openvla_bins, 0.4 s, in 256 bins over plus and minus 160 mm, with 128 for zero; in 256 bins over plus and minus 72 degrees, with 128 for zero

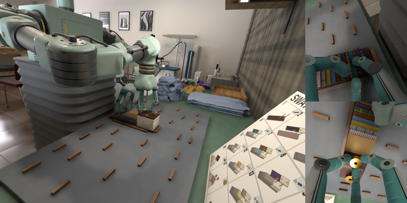R -37 30 604, -8 94 33, 64 -21 74, 23, tips 0 -20 147, 16 9 147, -17 9 147. L -156 44 673, -38 82 -43, -92 -27 28, 10, tips 0 -1 146, 16 -10 109, -16 -9 108. Base. Camera 330, 8 -94 -34

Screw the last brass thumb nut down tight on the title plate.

129 127 127 134 56 102 53 128 127 128 130 129 128 126 129 128 128 128 128 128 128 128 26 128 128 128 128 128 128 128 128 128 128 128 128
